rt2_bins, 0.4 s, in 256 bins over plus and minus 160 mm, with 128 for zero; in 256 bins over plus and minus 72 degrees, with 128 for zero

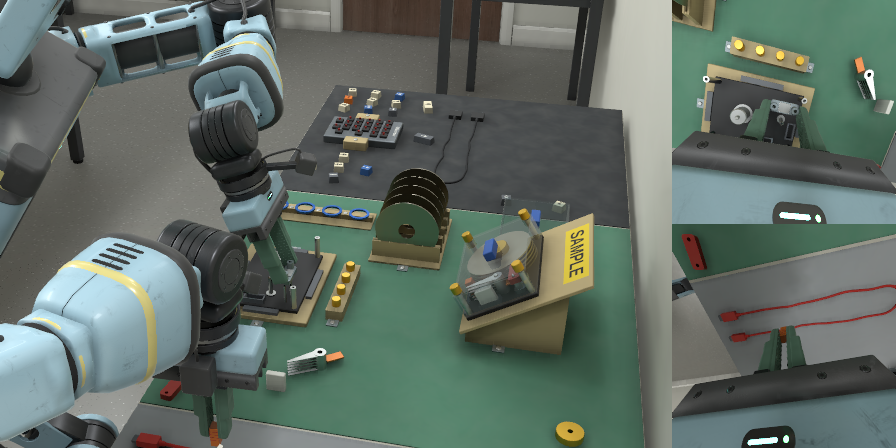R 402 -292 71, 0 0 -100, 98 -20 0, 9. L 462 27 63, 34 -7 -94, -24 -97 -1, 37. Base. Camera 525 -1041 765, 1 86 -51, 100 -1 0

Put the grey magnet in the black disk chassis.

0 128 128 128 128 128 128 255 128 127 128 128 128 128 255 128 128 128
